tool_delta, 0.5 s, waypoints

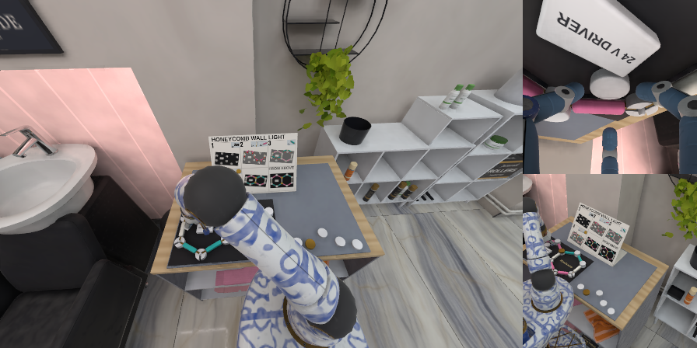R -296 703 397, -30 88 37, -95 -24 -21, 62, tips 0 -39 147, 34 20 146, -34 19 146. Base. Head -4 47. Camera 748, 0 73 68, 100 0 0

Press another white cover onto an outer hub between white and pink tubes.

R503498506500500500488t500508500i493496500m507496500 B500500500 E499500
